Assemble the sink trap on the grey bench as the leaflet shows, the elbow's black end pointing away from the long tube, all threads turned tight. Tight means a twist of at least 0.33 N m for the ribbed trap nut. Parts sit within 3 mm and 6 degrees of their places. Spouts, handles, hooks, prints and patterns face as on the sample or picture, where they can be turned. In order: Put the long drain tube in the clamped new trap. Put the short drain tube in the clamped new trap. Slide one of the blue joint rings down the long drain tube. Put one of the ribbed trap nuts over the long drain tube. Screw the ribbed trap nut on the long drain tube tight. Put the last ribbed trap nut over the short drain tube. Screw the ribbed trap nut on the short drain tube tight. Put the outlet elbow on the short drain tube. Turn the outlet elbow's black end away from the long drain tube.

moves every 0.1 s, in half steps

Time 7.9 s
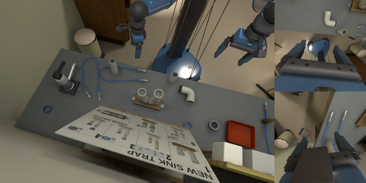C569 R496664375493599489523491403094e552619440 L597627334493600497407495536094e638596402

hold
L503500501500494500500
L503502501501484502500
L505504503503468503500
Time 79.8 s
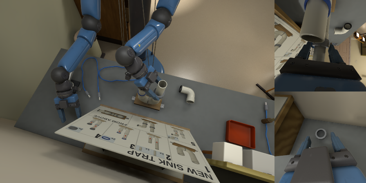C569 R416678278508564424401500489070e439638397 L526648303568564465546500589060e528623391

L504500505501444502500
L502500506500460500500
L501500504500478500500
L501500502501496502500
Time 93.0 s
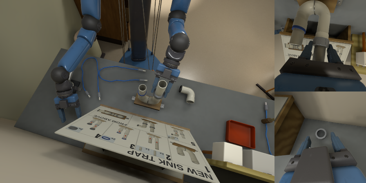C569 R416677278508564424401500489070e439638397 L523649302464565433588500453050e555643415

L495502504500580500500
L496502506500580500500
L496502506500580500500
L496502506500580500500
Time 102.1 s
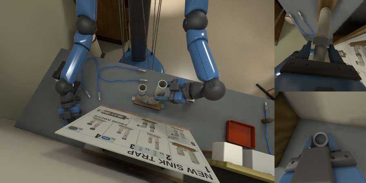C569 R417689268508564424401500489049e436630386 L521649305426564522472500404059e562614372

L501502497500478500500
L501502497500460500500
L499500496499438498500
R499498503 L499498496500426500500
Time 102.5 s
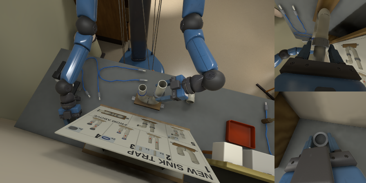C569 R417689268508564424401500489049e436630386 L521650304424565499502501400059e563626384

L501498496498422501500
L501500496498422501500
L501500496501422502500
L504498494501420502500
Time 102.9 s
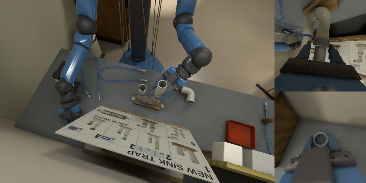C569 R417689268508564424401500489049e436630386 L522650303435565461551500414059e560639404

L504498494500420500500
L505500496500422500500
L506500498500422500500
L506500498500420500500
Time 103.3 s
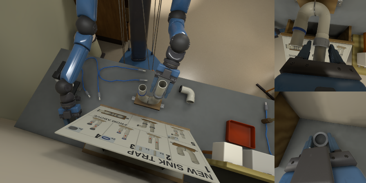C569 R417689268508564424401500489049e436630386 L523649302473565428594500465059e554644416

L506500498500420500500
L508500498500420500500
L508500499500422500484
L507498502499434498500
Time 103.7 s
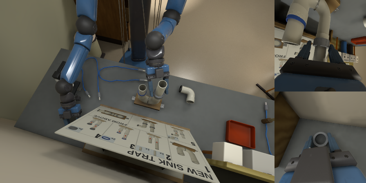C569 R417689268508564424401500489049e436630386 L524650302518565426597500524059e546641412

L505498503499454498500
L504498501500474500500
hold
L500498500499506503500
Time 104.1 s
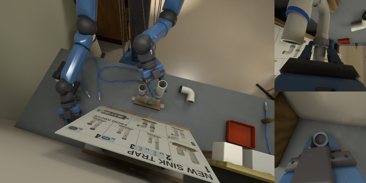C569 R417689268508564424401500489049e436630386 L525649302535564432589499546050e541639408

L497498499499520503492
L497500499501540502500
L495500497501562502500
L493500498501574502500
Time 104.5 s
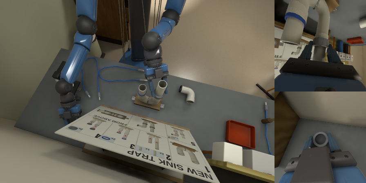C569 R417689268508564424401500489049e436630386 L524649302519565426597499525050e547642413

L494500500501578502500
L494500500501578502500
L493500504500582500500
L491500505498584501500
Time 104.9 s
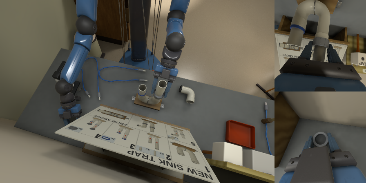C569 R417689268508564424401500489049e436630386 L523650302477565428595500469050e555643415

L494500506498586501500
L494500506500586500500
L494500508502584499500
L494500508500588500500
